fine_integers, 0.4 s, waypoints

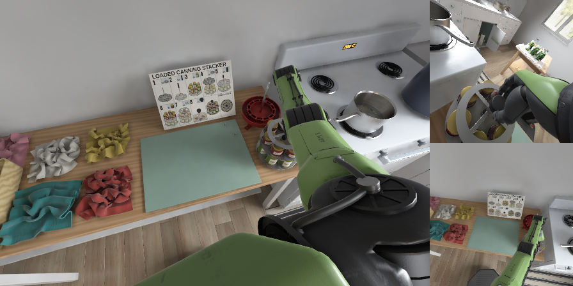R 447 -539 228, 9 -2 -100, -97 -22 -8, 34, tips 15 22 125, 24 71 125, 6 70 124, -10 42 57. Base. Head -25 57. Camera 115 -30 886, 49 -23 -84, -42 -91 0
44694,-53903,22839,-24245,19353,-1275,3425,1483,2166,12454,2409,7133,12532,629,7050,12429,-988,4156,5685,0,0,0,-4366,9964

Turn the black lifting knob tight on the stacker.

44735,-53984,22822,-26895,14876,-951,4426,1472,1544,12471,2430,7812,12551,628,7739,12451,-989,4104,5917,2,0,1,-4361,9957
